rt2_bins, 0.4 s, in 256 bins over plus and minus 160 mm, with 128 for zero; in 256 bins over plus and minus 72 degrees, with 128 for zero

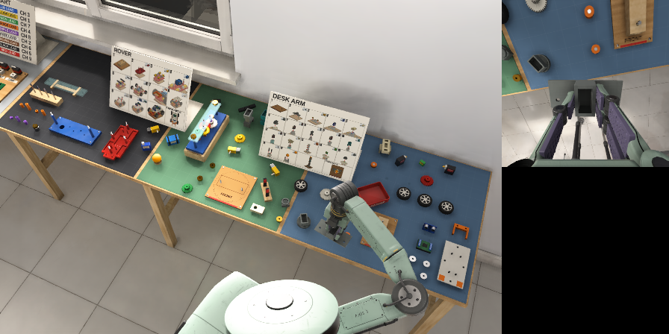R 648 83 165, -1 1 -100, 1 -100 -1, 31. Base. Camera -126 -165 1669, 45 36 -82, 58 -81 -3

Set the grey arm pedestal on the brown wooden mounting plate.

0 128 128 128 128 128 128 212 142 186 132
